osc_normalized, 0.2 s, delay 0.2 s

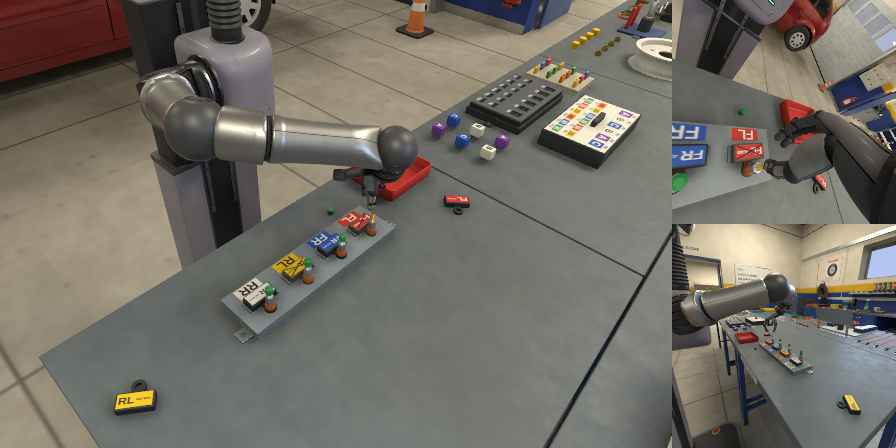R 435 22 954, 0 -1 -100, -72 69 0, 27, tips 12 20 104, 20 59 105, 6 59 105, -8 34 55. Base. Camera 852 -548 1524, -49 55 -68, 72 69 4

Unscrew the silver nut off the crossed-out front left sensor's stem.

[-0.002, -0.002, -0.097, 0.013, 0.006, -0.498, 0.35, 0.000, 0.000, 0.000, 0.000, 0.000, 0.000, 0.000, 0.000, 0.000, 0.000, 0.000, 0.000, 0.000, 0.000, 0.000]
